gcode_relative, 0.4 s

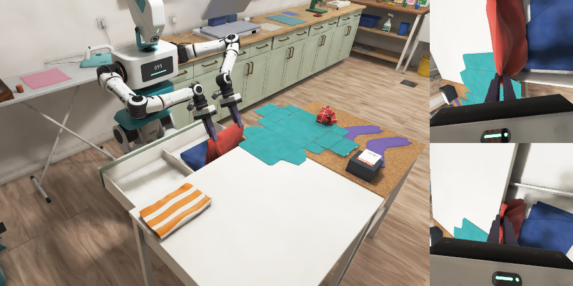R 550 21 224, 53 -1 -85, -85 -7 -53, 9. L 554 212 224, 53 -1 -85, -85 2 -53, 9. Base. Camera 1398 -886 1099, -55 59 -59, 72 70 3

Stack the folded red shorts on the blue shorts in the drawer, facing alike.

T1 G91 G1 X-12.8 Y0.9 Z-24.0 A0.0 B-2.5 C0.0 S4.5
T2 G91 G1 X-13.3 Y1.2 Z-24.0 A0.1 B-2.9 C0.0 S4.7
